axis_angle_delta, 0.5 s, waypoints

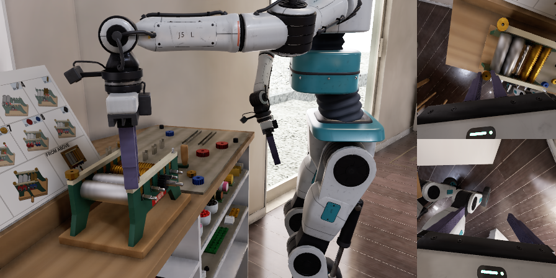R 163 -278 616, -30 15 -94, 4 -99 -17, 128. L 456 620 894, 0 0 -100, 26 -97 0, 26. Base. Camera 215 1255 1175, 14 -94 -30, -99 -14 -2

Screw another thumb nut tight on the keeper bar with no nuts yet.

right position: 0.0 0.0 0.0
left position: 0.1 0.0 0.0; rotation: -0.01 -0.01 -1.00 59.6; gripper: 1.5
base: 0.0 0.0 0.0
